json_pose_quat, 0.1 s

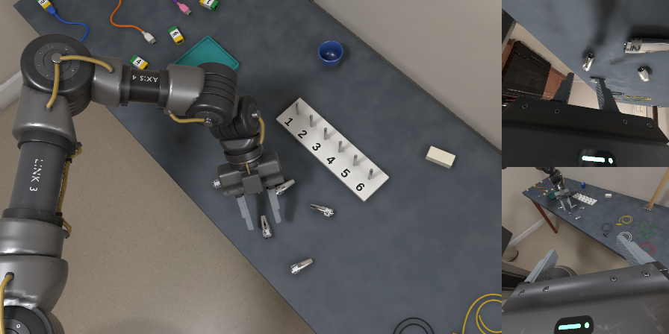R 497 -35 323, -4 86 -50, 100 8 5, 110. L 338 509 51, 20 -68 -71, 96 28 0, 42. Camera 444 253 1038, -13 34 -93, 99 5 -12
{"right": {"position": [0.497, -0.035, 0.323], "rotation": [0.352, -0.580, -0.644, -0.354], "gripper": 0.110}, "left": {"position": [0.338, 0.509, 0.051], "rotation": [0.307, 0.555, 0.739, -0.228], "gripper": 0.042}}

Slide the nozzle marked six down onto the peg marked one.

{"left": {"position": [0.339, 0.503, 0.038], "rotation": [0.307, 0.552, 0.741, -0.227]}}
